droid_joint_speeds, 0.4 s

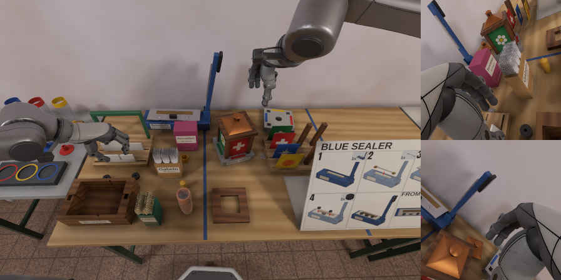R joints 85 61 -65 113 -111 76 -118, 583 -113 323, 0 0 -100, 98 19 0, 64, tips 12 11 134, 26 91 135, 7 91 136, -11 43 71. L joints 33 94 -57 134 79 -26 0, 477 321 149, 2 -9 -100, -62 78 -8, 40, tips 14 -23 134, 25 -79 135, 7 -80 135, -11 -43 72. Torso joints 761. Base. Head 2 50. Camera 132 5 654, 64 3 -77, 4 -100 0

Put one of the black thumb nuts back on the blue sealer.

[0.00, 0.00, 0.00, 0.00, 0.00, 0.00, 0.00, 0.38, 0.000, 0.000, 0.000, 0.000, 0.000, 0.000, 0.000, 0.000, 0.000, 0.000, 0.000, 0.000, 0.14, -0.35, -0.09, -0.31, 0.64, -0.36, -1.19, 0.61, 0.000, 0.000, 0.000, 0.000, 0.000, 0.000, 0.000, 0.000, 0.000, 0.000, 0.000, 0.000, 0.000, 0.000, 0.000, 0.000, 0.00, 0.00]
